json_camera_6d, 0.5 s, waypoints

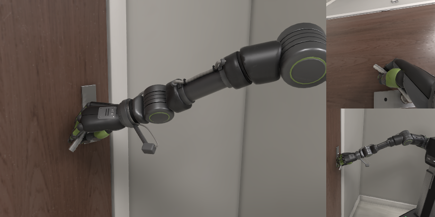R -187 76 839, -44 56 70, -90 -28 -34, 0, tips 20 60 107, 23 80 114, 8 57 114, -11 65 112, -28 72 99. Camera 1222, 1 -97 -23
{"arm": {"position": [-0.187, 0.076, 0.839], "rotation": [-0.008, 0.781, -0.625, -0.899, -0.280, -0.338], "gripper": 0.000, "thumb": [0.020, 0.060, 0.107], "index": [0.023, 0.080, 0.114], "middle": [0.008, 0.057, 0.114], "ring": [-0.011, 0.065, 0.112], "little": [-0.028, 0.072, 0.099]}}

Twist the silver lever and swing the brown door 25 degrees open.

{"arm": {"position": [-0.184, 0.083, 0.846], "rotation": [0.001, 0.785, -0.619, -0.907, -0.260, -0.331], "gripper": 0.000, "thumb": [0.020, 0.079, 0.092], "index": [0.023, 0.059, 0.112], "middle": [0.006, 0.047, 0.110], "ring": [-0.011, 0.066, 0.112], "little": [-0.028, 0.072, 0.099]}}
